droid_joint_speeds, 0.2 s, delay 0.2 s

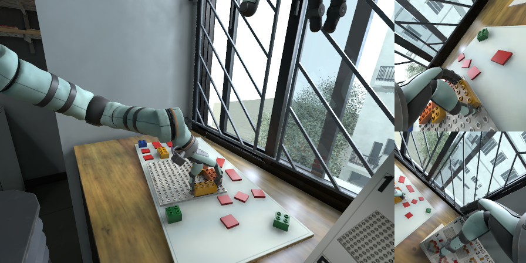R joints 129 79 -79 118 -119 102 -143, 470 -171 403, 0 0 -100, 100 0 0, 81, tips 13 -10 103, 18 89 104, 3 90 105. L joints 59 37 -54 102 55 -93 90, 551 79 38, 0 0 -100, -99 12 0, 57, tips 13 -4 105, 20 -74 105, 5 -74 105. Torso joints 187. Camera 296 -316 356, 47 82 -33, 88 -48 5

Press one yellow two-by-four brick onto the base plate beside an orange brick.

[0.00, 0.00, 0.00, 0.00, 0.00, 0.00, 0.00, 0.00, 0.000, 0.000, 0.000, 0.000, 0.000, 0.000, 0.000, 0.000, 0.000, -0.01, 0.00, 0.00, -0.04, -0.03, 0.05, -0.04, 0.47, 0.000, 0.000, 0.000, 0.000, 0.000, 0.000, 0.000, 0.000, 0.000, 0.000]
